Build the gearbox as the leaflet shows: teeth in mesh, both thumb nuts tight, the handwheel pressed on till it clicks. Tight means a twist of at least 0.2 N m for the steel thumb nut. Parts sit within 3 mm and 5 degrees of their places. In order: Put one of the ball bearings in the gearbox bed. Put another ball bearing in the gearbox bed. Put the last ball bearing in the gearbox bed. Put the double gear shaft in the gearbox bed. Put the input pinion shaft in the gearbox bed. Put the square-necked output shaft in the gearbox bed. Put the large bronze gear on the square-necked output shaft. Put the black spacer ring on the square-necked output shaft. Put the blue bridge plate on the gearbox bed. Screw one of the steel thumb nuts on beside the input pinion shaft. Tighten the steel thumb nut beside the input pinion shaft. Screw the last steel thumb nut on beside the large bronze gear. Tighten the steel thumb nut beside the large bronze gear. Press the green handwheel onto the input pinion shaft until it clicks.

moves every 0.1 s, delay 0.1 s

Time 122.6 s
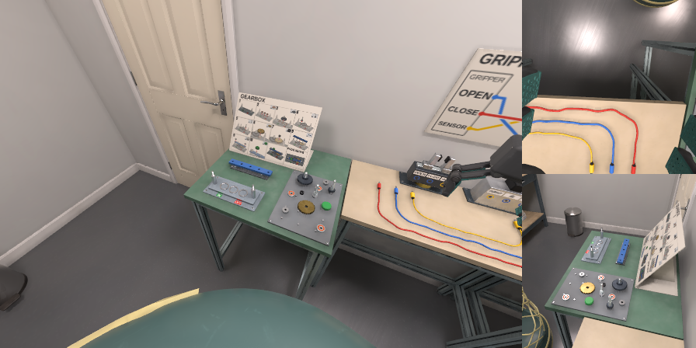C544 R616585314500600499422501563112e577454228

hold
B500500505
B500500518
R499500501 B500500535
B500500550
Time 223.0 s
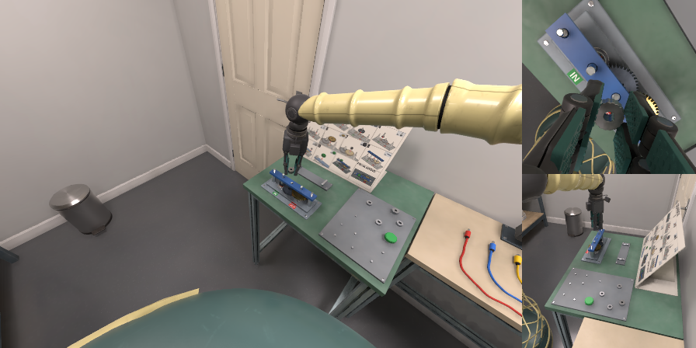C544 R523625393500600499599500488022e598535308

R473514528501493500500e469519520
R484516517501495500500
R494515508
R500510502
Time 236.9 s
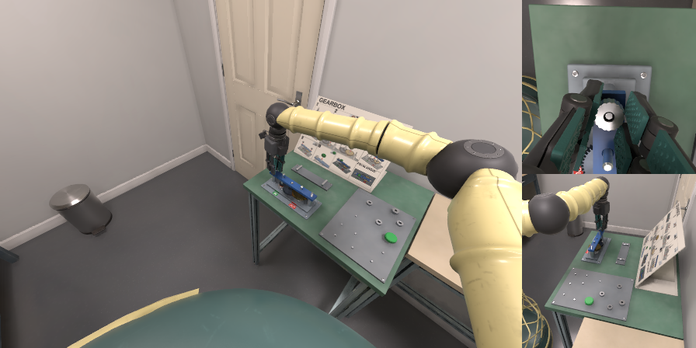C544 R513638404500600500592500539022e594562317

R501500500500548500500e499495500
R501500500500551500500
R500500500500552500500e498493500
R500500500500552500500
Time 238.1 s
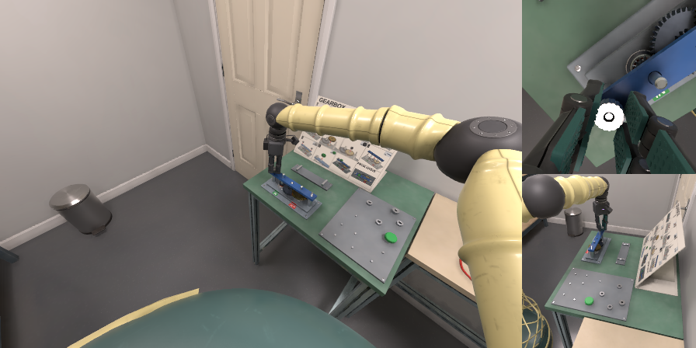C544 R513638404500600500467500406022e590550316

R500500500500551500500e494487499
R500500500500551500500
R500500500500552500500e493487499
R500500500500552500500
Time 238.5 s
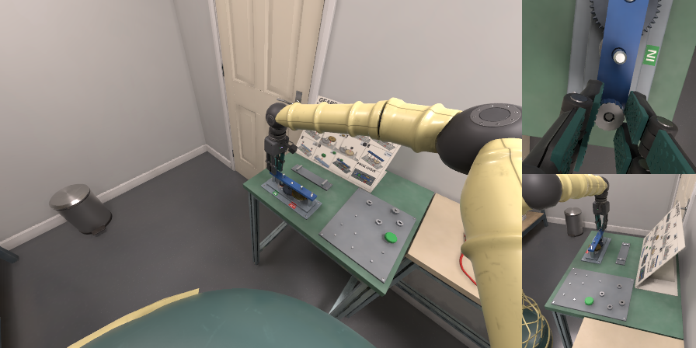C544 R513638404500600500410500456022e587544316

R500500500499552501500e491485499
R500500500499552501500e491486499
R500500500500551501500e491486499
R500500500500551500500
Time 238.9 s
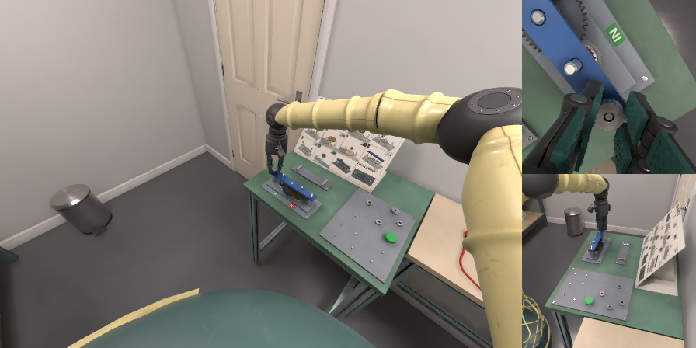C544 R513638404500600500405500531022e583538315

R500500500500552500500e487484499
R499500500500552500500
R499500500500552501500e486484498
R499500500500552501500
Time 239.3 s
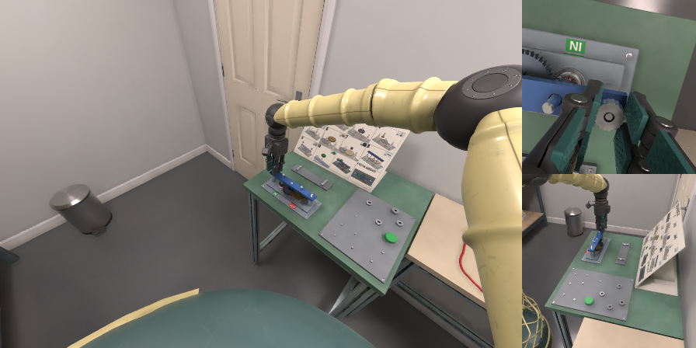C544 R513638404500600500455500589022e577530315

R499500500500551501500e483484498
R499500500500551500500
R499500500500548500500e481485498
R499500500500530500500
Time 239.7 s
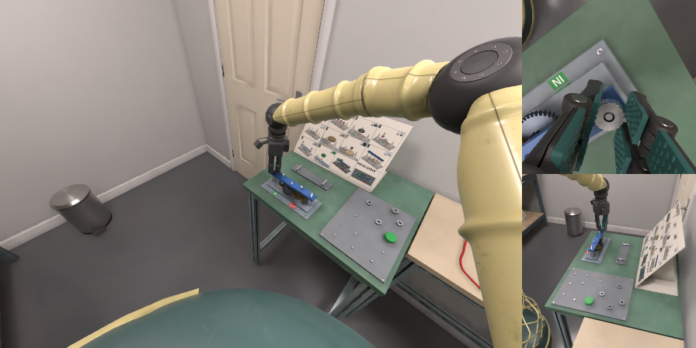C544 R513638404500600500528500596022e569523314

R499500500500511500500
hold
hold
R499500500500485500514
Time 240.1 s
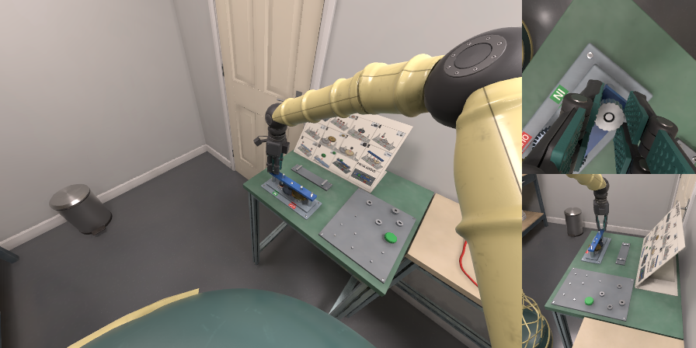C544 R513638404500600500538500593022e568522313

R499500500500471500511
R500500500500459500500e518515503
R501500500500452500500
R501500500500449500500e519519503
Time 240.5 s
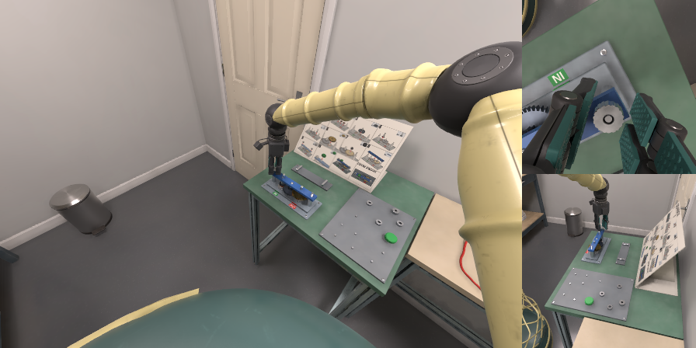C544 R513638404500600500482500598033e574527314

R500500500500448499500e519520502
R500500500500448499500
R500500500500449500500e514517502
R501500500500449500500
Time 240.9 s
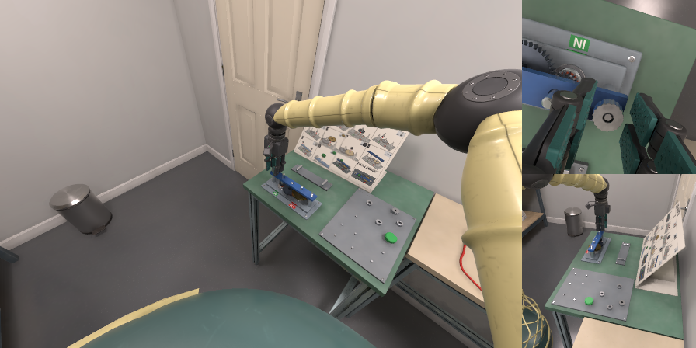C544 R513638404500600500418500557033e581535315

R501500500501448500500e513517502
R500500500501448500500
R500500500500449500500e510517502
R500500500500449499500e509518502
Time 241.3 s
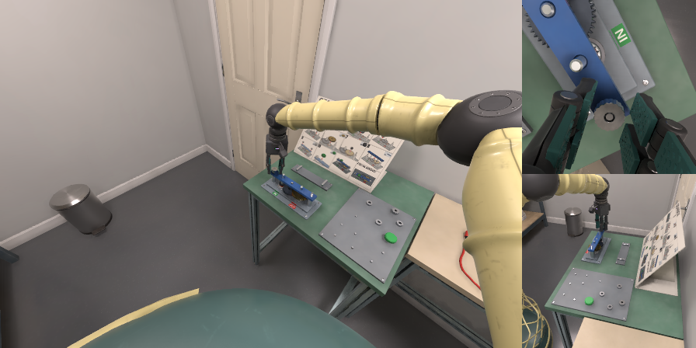C544 R513638404500600500401500483033e586542316

R500501500500448499500
R499500500501448500500e507514501
R499500499501449500500
R500500499500449500500e506513501
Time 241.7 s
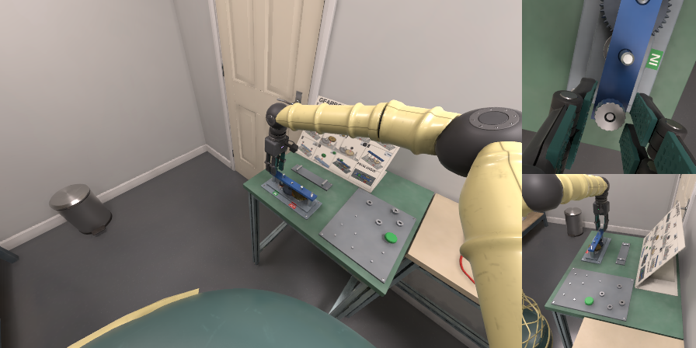C544 R513638404500600500441500419033e589548316

R501500500500448499500e506514501
R500500501500448499500
R500500500500449500500e504512501
R499500499501449500500e505513501
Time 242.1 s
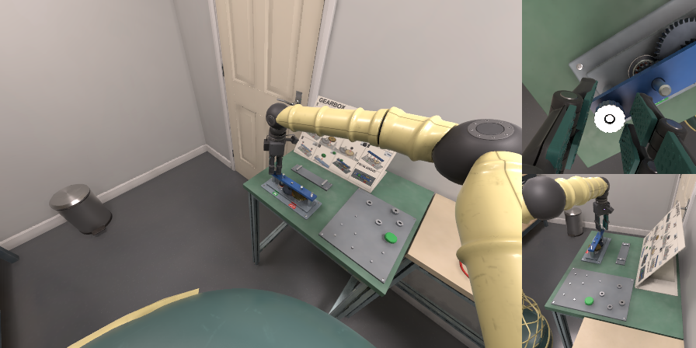C544 R513638404500600499515500401033e592554317

R500500500501448500500
R500500500500448499500e502511501
R500500500500449499500
R500501500500449500500e503509500
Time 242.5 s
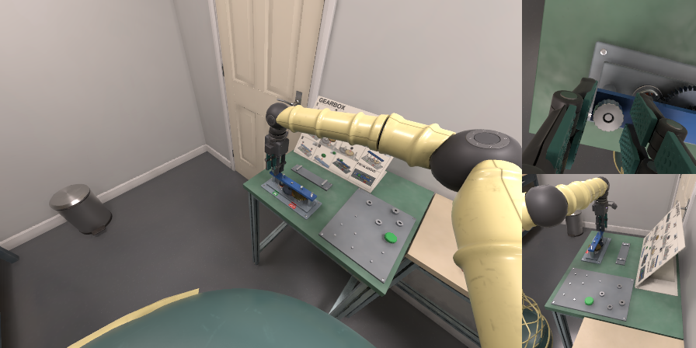C544 R513638404500600500580500440033e593558317

R500499499500448500500e503509500
R500500499501448500500
R500500500501448500500e502509501
R500500500500449499500
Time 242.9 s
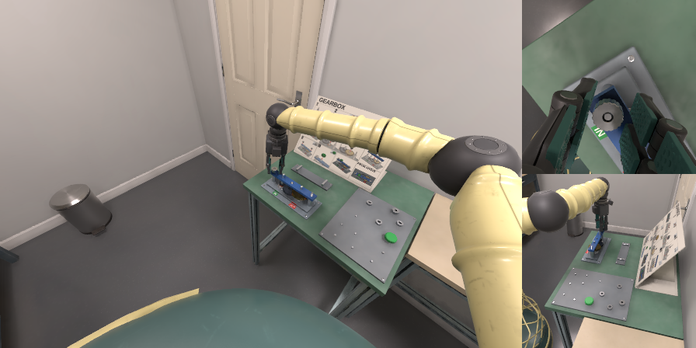C544 R513638404500600500599500514033e594561317

R500500500500452499500e501506500
R500500500500470500500
R500500500500489500500
hold
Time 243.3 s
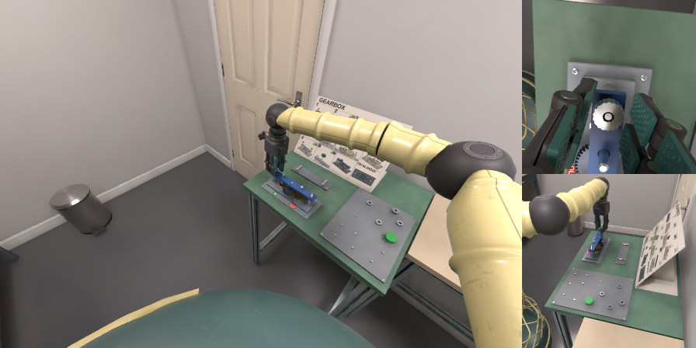C544 R513638404500600500582500557033e594563317

hold
R500500500500514500467
R500500500500529501500e500498500
R500500499500541501500e500497500
